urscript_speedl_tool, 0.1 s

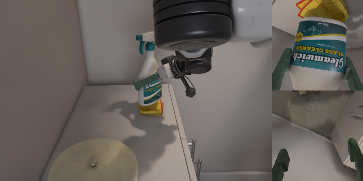R 461 127 789, 0 100 0, -82 0 -57, 124. L 39 375 780, -52 58 63, -78 0 -63, 105. Camera 1298, -1 47 88, 100 3 0

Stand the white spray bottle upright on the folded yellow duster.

speedl(in_tool([0.000, -0.001, 0.000, 0.00, 0.00, 0.00]), a=5) # right
rq_move(0) # right
speedl(in_tool([0.077, -0.008, 0.061, 0.00, 0.00, 0.00]), a=5) # left
rq_move(57) # left
